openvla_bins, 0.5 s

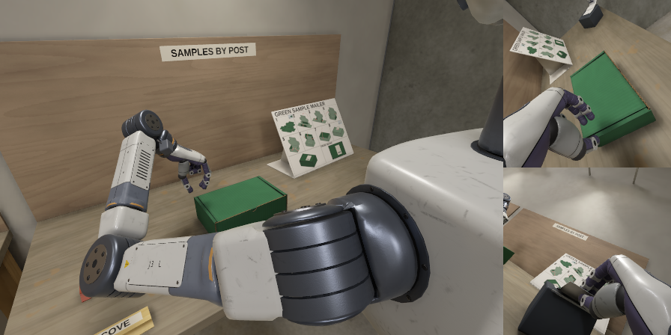R 624 -12 923, -79 27 55, -43 -88 -20, 0, tips 15 43 123, 22 53 125, 4 53 125, -12 50 121, -28 50 109. L -162 55 727, 4 90 43, -81 28 -51, 24, tips 15 -27 125, 24 -67 125, 6 -66 125, -10 -40 66, -21 -39 60. Base. Camera 508, -5 -90 -43

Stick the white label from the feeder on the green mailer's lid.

87 83 94 129 145 136 0 128 127 129 128 127 128 128 128 128 128 128 128 128 128 128 128 128 128 128 128 128 64 128 128 128 128 128 128 128 128 128 128 128 128 128 128 128 128 128 128
